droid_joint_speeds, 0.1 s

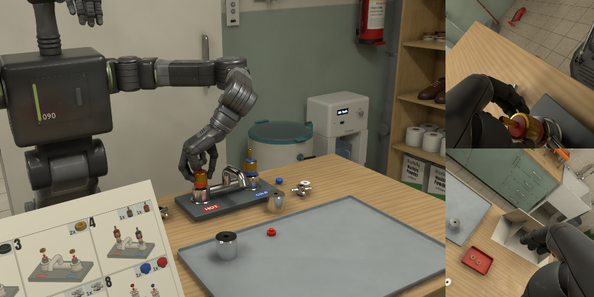R joints 139 4 -77 65 -89 106 -118, 437 38 1340, 0 0 -100, 100 0 0, 96, tips 15 -12 123, 21 106 124, 4 106 125, -13 107 122, -28 104 102. L joints 95 55 -92 84 127 -82 -81, 466 257 940, 0 0 -100, 29 96 0, 28, tips 13 -24 124, 24 -67 125, 6 -67 125, -10 -43 56, -22 -42 50. Torso joints 261. Camera 1453 -177 1402, -84 43 -34, 46 88 -4

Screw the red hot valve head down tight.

[-0.02, 0.01, -0.01, 0.02, -0.01, -0.01, 0.01, 0.00, 0.000, 0.000, 0.000, 0.000, 0.000, 0.000, 0.000, 0.000, 0.000, 0.000, 0.000, 0.000, 0.000, 0.000, 0.000, 0.08, 0.55, -0.13, 0.75, -0.40, 1.17, 1.72, 0.69, 0.007, 0.011, 0.001, -0.001, -0.011, 0.000, -0.001, -0.010, 0.000, 0.000, 0.000, 0.000, 0.000, 0.000, 0.000, 0.007]
